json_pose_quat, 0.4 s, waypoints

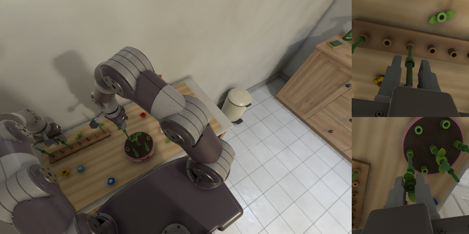R 445 5 219, 0 0 -100, -87 -49 0, 18. L 582 312 128, 0 0 -100, 0 -100 0, 28. Base. Camera 3 -34 885, 45 -27 -85, -51 -86 0
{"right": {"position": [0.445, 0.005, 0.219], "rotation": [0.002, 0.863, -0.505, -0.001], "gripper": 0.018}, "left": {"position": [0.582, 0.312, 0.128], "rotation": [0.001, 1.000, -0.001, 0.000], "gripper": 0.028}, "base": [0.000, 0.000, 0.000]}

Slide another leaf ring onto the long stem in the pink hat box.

{"right": {"position": [0.444, 0.006, 0.190], "rotation": [0.001, 0.863, -0.505, 0.000], "gripper": 0.000}, "left": {"rotation": [0.000, 1.000, -0.001, 0.001]}}
